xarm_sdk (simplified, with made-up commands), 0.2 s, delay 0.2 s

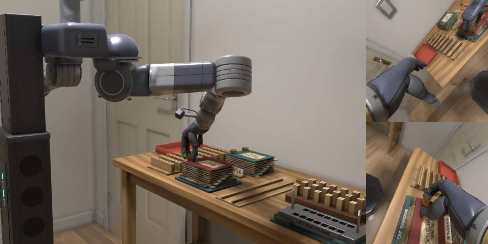R 424 -75 76, 0 0 -100, 17 99 0, 28, tips 14 25 124, 24 68 125, 6 68 125, -10 42 62, -22 40 57. L 307 276 259, -12 0 -99, -96 24 12, 96, tips 15 12 123, 21 -106 124, 4 -106 125, -13 -107 122, -28 -104 102. Base. Camera -396 -1170 443, 57 80 -18, 81 -58 2
right.set_servo_cartesian([424.3, -74.8, 75.6, -179.8, -0.2, 170.2])
right.set_gripper_position(250)
right.move_thumb(14.5, 25.0, 124.2)
right.move_index(24.1, 68.3, 125.4)
right.move_middle(6.4, 68.1, 125.2)
right.move_ring(-9.9, 41.7, 62.4)
right.move_little(-22.3, 40.4, 56.5)
left.set_servo_cartesian([306.7, 275.6, 259.0, 173.3, -1.8, -103.5])
left.set_gripper_position(850)
left.move_thumb(15.1, 12.0, 123.1)
left.move_index(21.1, -105.7, 124.2)
left.move_middle(4.0, -106.2, 125.3)
left.move_ring(-12.5, -106.9, 121.5)
left.move_little(-28.1, -104.4, 102.2)
base.move(0.0, 0.0, 0.0)

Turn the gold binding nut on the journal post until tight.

right.set_servo_cartesian([423.0, -74.0, 75.6, -180.0, -0.1, 214.7])
right.set_gripper_position(249)
right.move_thumb(15.5, 25.0, 124.2)
right.move_index(24.1, 68.6, 125.4)
right.move_middle(6.4, 67.5, 125.1)
right.move_ring(-9.9, 40.7, 64.6)
right.move_little(-21.3, 40.4, 58.5)
left.set_servo_cartesian([306.8, 275.8, 258.8, 173.2, -1.8, -103.5])
base.move(-0.2, 0.1, 0.0)
